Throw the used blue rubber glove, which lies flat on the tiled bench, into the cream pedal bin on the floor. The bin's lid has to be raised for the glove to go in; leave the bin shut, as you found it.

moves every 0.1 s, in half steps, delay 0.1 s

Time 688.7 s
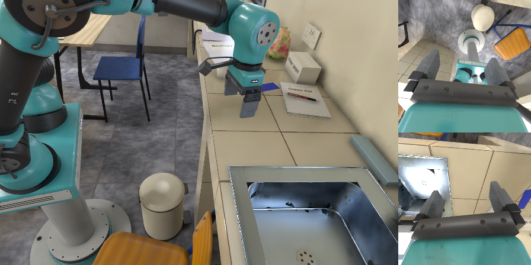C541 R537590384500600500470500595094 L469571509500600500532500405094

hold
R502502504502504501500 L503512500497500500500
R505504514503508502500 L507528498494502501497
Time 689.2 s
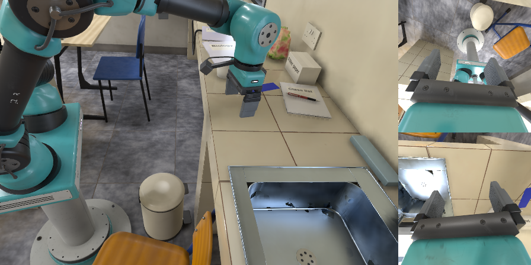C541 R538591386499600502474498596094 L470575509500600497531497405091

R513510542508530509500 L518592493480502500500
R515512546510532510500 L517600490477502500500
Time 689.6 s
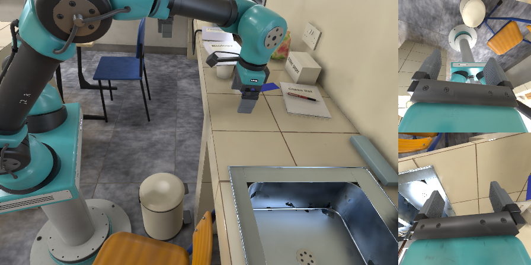C541 R541593395494599509496491599094 L474595507499598481530482406088

R517510550511534508500 L516606489478502499500
R518510549510534510500 L514606488480502497497
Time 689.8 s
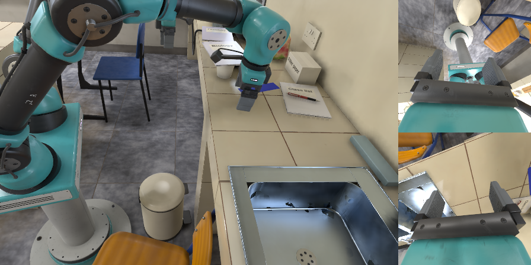C541 R543594400492599514509487599094 L476607506499596473528475408083

R518510549512532511500 L511604488480502497500
R518514549512532511500 L511604488480500497500
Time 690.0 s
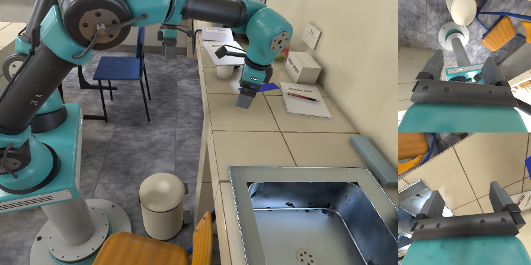C541 R545595406490598519522484596094 L477619504500594466527467410080

R518510549510532510500 L510604487481500496500
R520512550510532510500 L510604487481502496495
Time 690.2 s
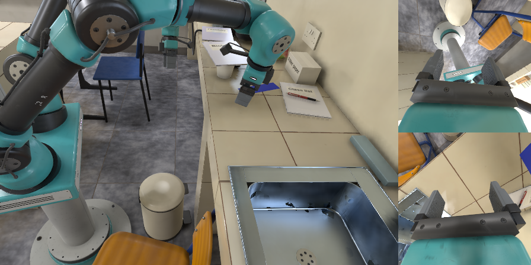C541 R547597411488596524535481592094 L479630503501591459527460412080

R520510550512532511500 L508602486481500496500
R522510551510534513500 L508606486481500496497
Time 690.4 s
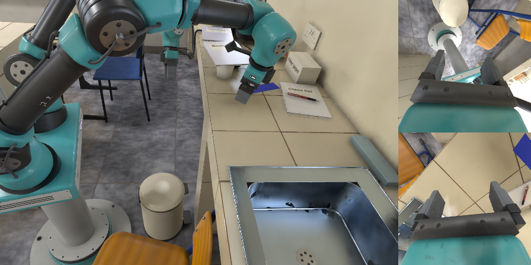C541 R549598416488595529546479586094 L480642502502588452526453415075

R520510550509532512500 L505604486484500495500
R522512551509532512497 L505606486485500494500
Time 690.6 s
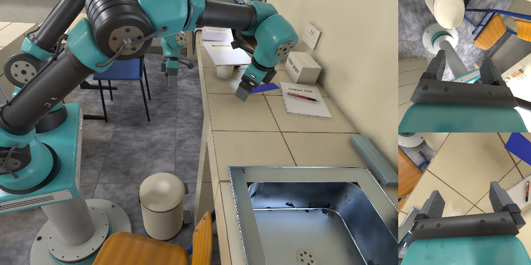C541 R552599422487593534558479579094 L480653500503584446525447419072

R522510551512532511500 L506604485485498494500
R523512552512532511500 L506606485485498494495
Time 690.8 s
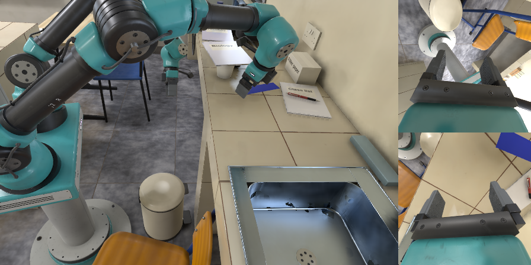C541 R554600427488591539568479570091 L481664498505581441524442422072

R523512550510532513500 L506604482485498494500
R523512550510532513500 L508604483485498494497
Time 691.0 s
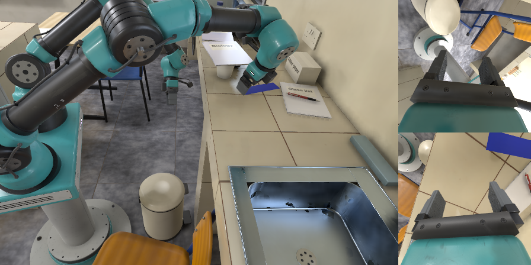C541 R557601433489589544577479561091 L482676497507577437523437426067

R523512550510532513500 L508602483486498492500
R523512552510532513500 L508604483486498492500
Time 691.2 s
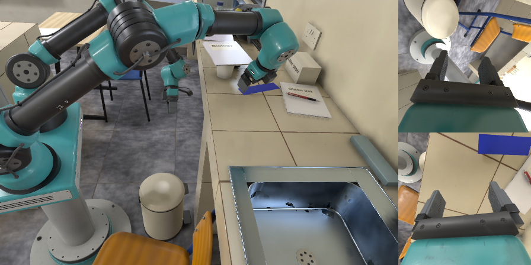C541 R559603438490587549584481550091 L483687495509573433522432430064

R523514552510532513500 L509604482486498492500
R523516552510532513500 L511604478488498493495
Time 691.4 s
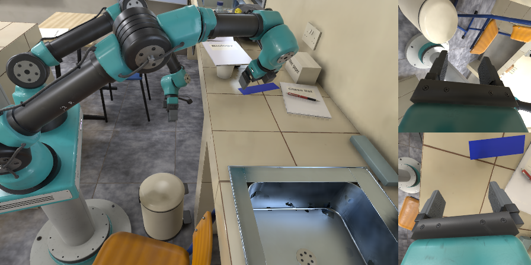C541 R562604444492584553591484539091 L483699493512569429520428433064

R523516552512532514500 L514604478489498492500
R525518554512532514500 L518602479489498492497
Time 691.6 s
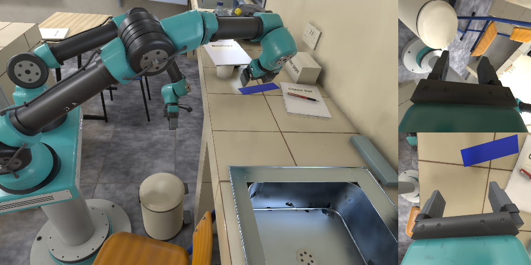C541 R564606450494582558596488527091 L485710490514566426519425437059

R524524558512532514500 L521600478489498492500
R525532564510532513500 L524598475487498490497
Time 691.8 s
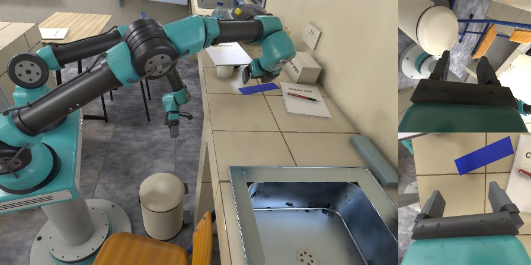C541 R567608456497579562599492515091 L487721488517562423516421440056

R520536563509526512500 L525600476488498489500
R516542559507518508500 L526600475490498490497
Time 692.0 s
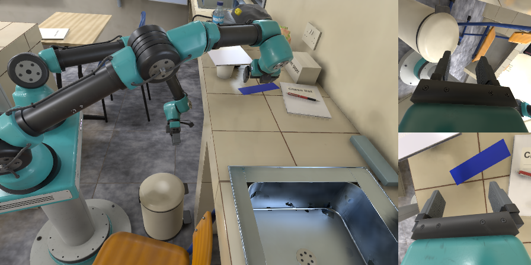C541 R569612463501576565600497503091 L490732485519557420514418444053

R510536543505510504500 L528598473492498491500
R502526527 L529598472490498490497
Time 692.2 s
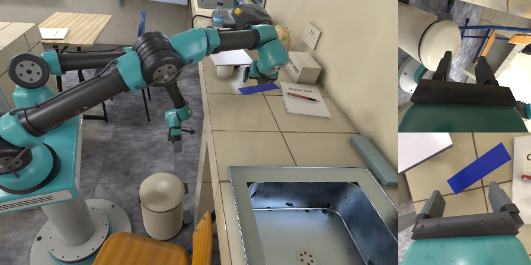C541 R571616469502575566600499497091 L493743482521554418511416447050

R500512513 L529598472490498490500
R499504504500500500500 L529598472493498490500
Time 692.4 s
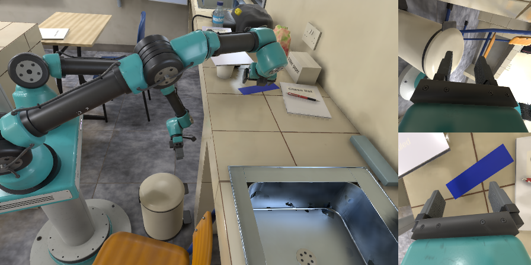C541 R571618471503575567600499497091 L496754479524549416508413451047

L526588472494496488500
R500500500 L522576474496496489497
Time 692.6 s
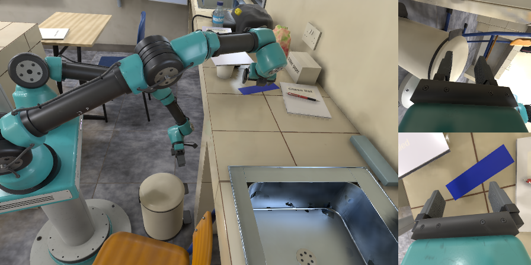C541 R571619471503575567600500496091 L499764476526546415505412453047

L516556479498496493500
L510534487498498496500
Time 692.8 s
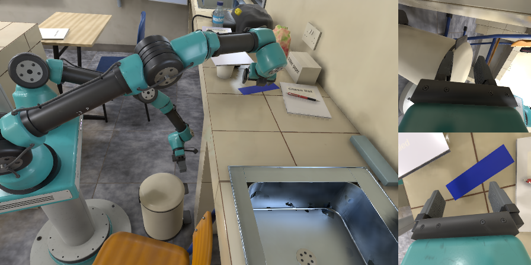C541 R571619471503575567600500496091 L501772473528544415502411455044

L505516496
L501506498
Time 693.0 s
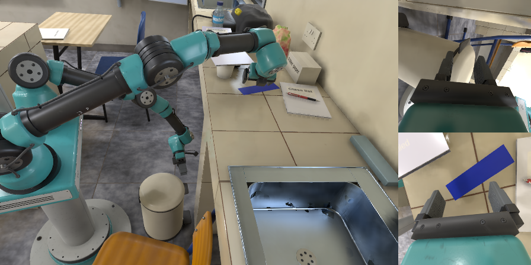C541 R571619471503575567600500496091 L501775472529543414501410456044

hold
hold
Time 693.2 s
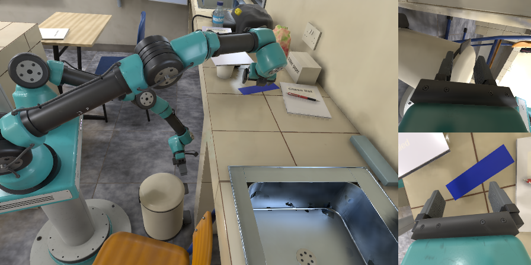C541 R571619471503575567600500497091 L502775472529543414501410456044

hold
R501510508
R500526523
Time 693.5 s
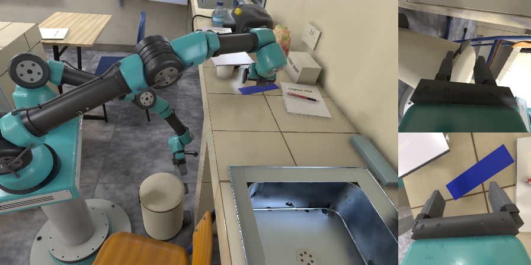C541 R571619471503575567600500497091 L502775472530543415501410456044

R501540536
R502544541499500502500
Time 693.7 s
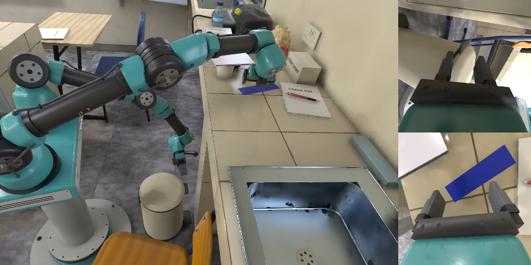C541 R571621474503575567600500497091 L502775472530543415501410456044

R500546540
R502536531
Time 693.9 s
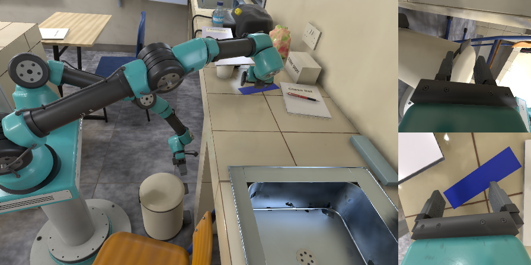C541 R571626478502575566600500497091 L502775472530543415501410456044

R503524520
R500518513
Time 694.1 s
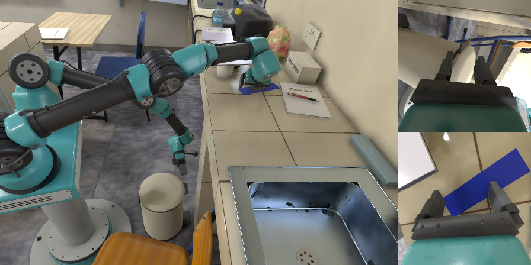C541 R571630482502575566600500497091 L502775472530543415501410456044

R499512504500500500497
R499514502
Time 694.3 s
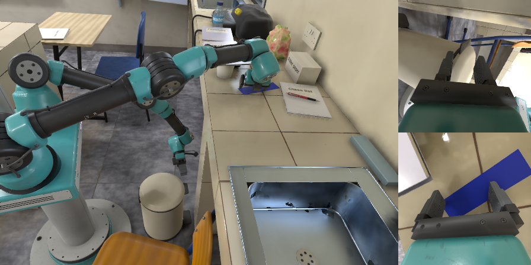C541 R572631483502575566600500496091 L502775472529543415501410456044

hold
R499512502
hold
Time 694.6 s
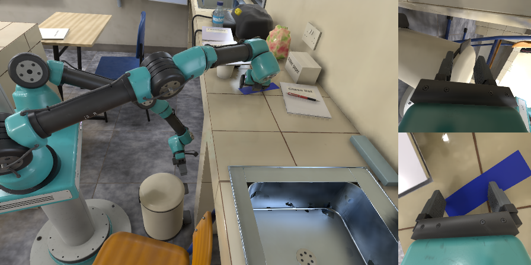C541 R572631483503575566600500497088 L502775472530543415501410456044

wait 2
R499512502500498500460
R499512502500498500490
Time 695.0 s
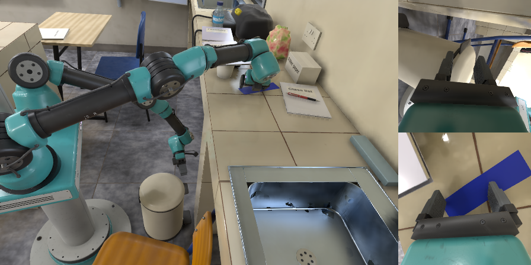C541 R572631483503575566600500497088 L502775472530543415501410456044

R499512502499500502490
R500512500497500500490
